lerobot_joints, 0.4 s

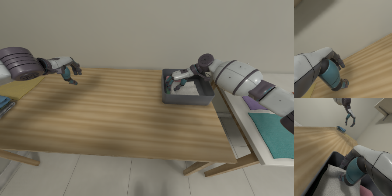R joints 87 47 -67 81 116 -63 -69, 769 -178 861, 1 24 -97, 6 97 24, 19, tips 21 37 153, 30 75 155, 6 77 155. L joints 119 81 -99 124 42 -52 63, 698 388 1014, 26 0 -97, -97 -4 -26, 44, tips 21 -26 153, 30 -90 154, 6 -91 154. Torso joints 443. Base. Head 0 49. Camera 212 0 1395, 66 0 -75, 0 -100 0
{"right_j1.pos": 86.9, "right_j2.pos": 46.7, "right_j3.pos": -66.6, "right_j4.pos": 80.8, "right_j5.pos": 116.4, "right_j6.pos": -62.8, "right_j7.pos": -69.1, "right_grip.pos": 16, "right_thumb_x.pos": 21.0, "right_thumb_y.pos": 37.1, "right_thumb_z.pos": 152.8, "right_index_x.pos": 30.3, "right_index_y.pos": 74.8, "right_index_z.pos": 155.1, "right_middle_x.pos": 6.0, "right_middle_y.pos": 77.2, "right_middle_z.pos": 154.6, "left_j1.pos": 118.9, "left_j2.pos": 80.7, "left_j3.pos": -98.6, "left_j4.pos": 123.7, "left_j5.pos": 41.8, "left_j6.pos": -52.2, "left_j7.pos": 63.5, "left_grip.pos": 37, "left_thumb_x.pos": 21.2, "left_thumb_y.pos": -25.7, "left_thumb_z.pos": 152.9, "left_index_x.pos": 29.8, "left_index_y.pos": -90.4, "left_index_z.pos": 154.2, "left_middle_x.pos": 5.8, "left_middle_y.pos": -90.7, "left_middle_z.pos": 154.1, "t1.pos": 442.9, "forward.pos": 0.0, "left.pos": 0.0, "turn_left.pos": 0.0, "pan.pos": -0.1, "tilt.pos": 48.7}

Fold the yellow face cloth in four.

{"right_j1.pos": 87.4, "right_j2.pos": 46.6, "right_j3.pos": -66.9, "right_j4.pos": 81.2, "right_j5.pos": 115.5, "right_j6.pos": -62.9, "right_j7.pos": -68.1, "right_grip.pos": 29, "right_thumb_x.pos": 21.1, "right_thumb_y.pos": 30.7, "right_thumb_z.pos": 153.1, "right_index_x.pos": 29.6, "right_index_y.pos": 86.0, "right_index_z.pos": 154.4, "right_middle_x.pos": 6.0, "right_middle_y.pos": 86.4, "right_middle_z.pos": 154.4, "left_j1.pos": 118.9, "left_j2.pos": 80.7, "left_j3.pos": -98.6, "left_j4.pos": 123.7, "left_j5.pos": 41.8, "left_j6.pos": -52.2, "left_j7.pos": 63.5, "left_grip.pos": 37, "left_thumb_x.pos": 21.4, "left_thumb_y.pos": -25.4, "left_thumb_z.pos": 153.0, "left_index_x.pos": 29.8, "left_index_y.pos": -90.4, "left_index_z.pos": 154.1, "left_middle_x.pos": 5.9, "left_middle_y.pos": -90.7, "left_middle_z.pos": 154.1, "t1.pos": 442.9, "forward.pos": 0.1, "left.pos": 0.1, "turn_left.pos": 0.0, "pan.pos": -0.1, "tilt.pos": 48.7}
